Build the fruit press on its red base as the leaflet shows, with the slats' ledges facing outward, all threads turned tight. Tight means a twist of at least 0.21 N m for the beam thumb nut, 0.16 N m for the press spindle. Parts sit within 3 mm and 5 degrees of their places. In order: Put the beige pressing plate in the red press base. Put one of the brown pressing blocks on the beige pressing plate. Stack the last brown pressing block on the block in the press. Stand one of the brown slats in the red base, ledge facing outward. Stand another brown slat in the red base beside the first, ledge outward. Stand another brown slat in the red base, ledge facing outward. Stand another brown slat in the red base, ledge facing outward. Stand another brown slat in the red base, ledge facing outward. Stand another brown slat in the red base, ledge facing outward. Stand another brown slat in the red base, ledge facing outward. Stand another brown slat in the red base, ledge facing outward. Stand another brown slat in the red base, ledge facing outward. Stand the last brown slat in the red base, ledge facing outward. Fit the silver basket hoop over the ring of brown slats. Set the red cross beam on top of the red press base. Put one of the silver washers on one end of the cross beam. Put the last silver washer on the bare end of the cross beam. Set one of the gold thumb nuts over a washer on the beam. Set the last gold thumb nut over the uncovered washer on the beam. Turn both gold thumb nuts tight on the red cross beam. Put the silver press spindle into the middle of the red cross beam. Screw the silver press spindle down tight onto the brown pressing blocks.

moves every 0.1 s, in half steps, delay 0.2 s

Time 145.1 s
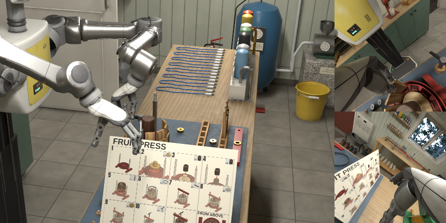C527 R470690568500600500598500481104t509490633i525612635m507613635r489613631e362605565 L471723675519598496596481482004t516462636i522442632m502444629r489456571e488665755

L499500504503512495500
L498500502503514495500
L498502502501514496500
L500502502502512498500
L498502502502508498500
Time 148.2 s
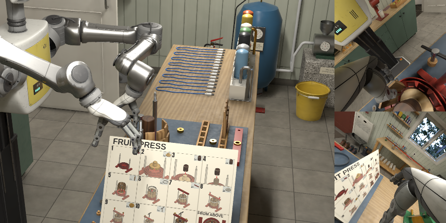C527 R470690568500600500598500481104t509490633i525612635m507613635r489613631e362605565 L472732676522597496592478467024t515471634i524432634m505431635r489456571e488670751

hold
hold
L496476503
L501454504500496500500e502466502
L517436515498482500500
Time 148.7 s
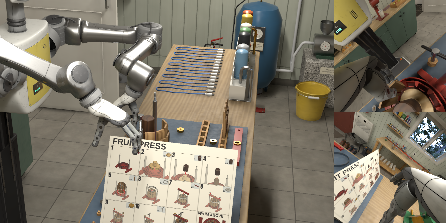C527 R470690568500600500598500481104t509490633i525612635m507613635r489613631e362605565 L472731676522597496592478467022t515470634i525431635m506432635r489456571e488669751

L538432529498462500500
L566446546500442502500
L589464558500426502500
L597480560498418502500e485486582
L595488557498414500500e484488574
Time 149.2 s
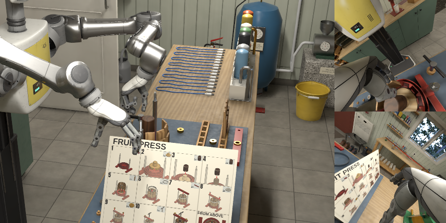C527 R470690568500600500598500481104t509490633i525612635m507613635r489613631e362605565 L485717684521598505597478506022t515470634i525431635m506432635r489456571e487660765

L587494550498414500500e484494564
L584498547498414500500e484498556
L583502547498414498500e482496554
L583504547500414498500
L583508547498414498500
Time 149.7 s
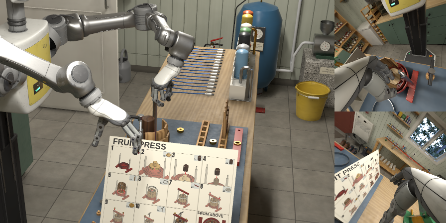C527 R470690568500600500598500481104t509490633i525612635m507613635r489613631e362605565 L509715698511598517564480574022t515470634i525431635m506432635r489456571e482657783

L582510545497414496500
L580512545497414496500
L580512544497416496500e490496522
L582516543499416496500e491494516
L584518545499414496500
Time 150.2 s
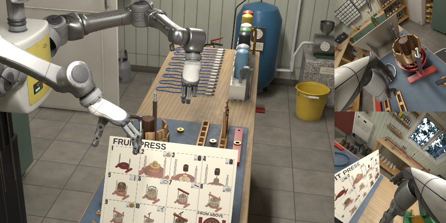C527 R470690568500600500598500481104t509490633i525612635m507613635r489613631e362605565 L530718710496598519493481598022t515470634i525431635m506432635r489456571e478657793

L584522545499414496500
L586526546499414496500
L591534548499414496500
L591540549501416496500
L584550547501424496500e519528462
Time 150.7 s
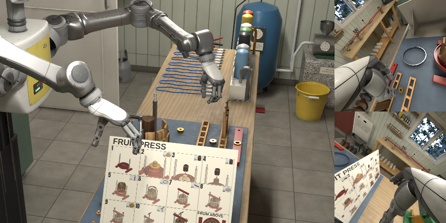C527 R470690568500600500598500481104t509490633i525612635m507613635r489613631e362605565 L554724722485598510425482563022t515470634i525431635m506432635r489456571e478659793

L571558539503436495500
L543562524503458495500
L518564509501478496500
L502552502501492496500
L498536498502498498500
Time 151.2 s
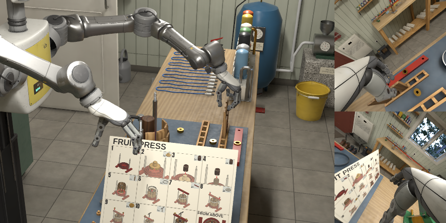C527 R470690568500600500598500481104t509490633i525612635m507613635r489613631e362605565 L569739730483598503404483520022t515470634i525431635m506432635r489456571e481667785

L496518501
hold
hold
hold
hold
hold
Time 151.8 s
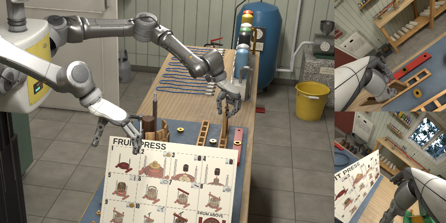C527 R470690568500600500598500481104t509490633i525612635m507613635r489613631e362605565 L569744730484599503403483519022t515470634i525431635m506432635r489456571e482670785

Lt503481498i499514496m499515493
Lt504479497i499516494m499515492
Li499515494m500515492
Lt504480495i498515493m500514492
Lt506471490i497515492m500514491
Lt506467487i497515492
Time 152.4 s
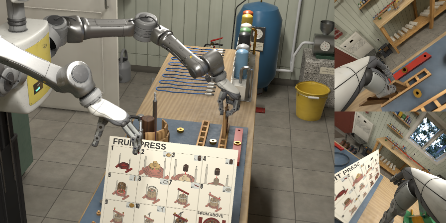C527 R470690568500600500598500481104t509490633i525612635m507613635r489613631e362605565 L569744730484599503403483519005t516463635i525442632m507442630r489456571e482670785

Lt507464485i497515492
hold
Li499515492
hold
hold
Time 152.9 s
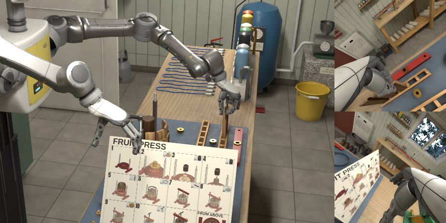C527 R470690568500600500598500481104t509490633i525612635m507613635r489613631e362605565 L569744730484599504403483519004t516463636i520443631m503443629r489456571e482670784

L498480502
L494456501500504500500
L473434499500522500500e490462522
L447426498500544500500e482454542
L420430497500566500500e472456556
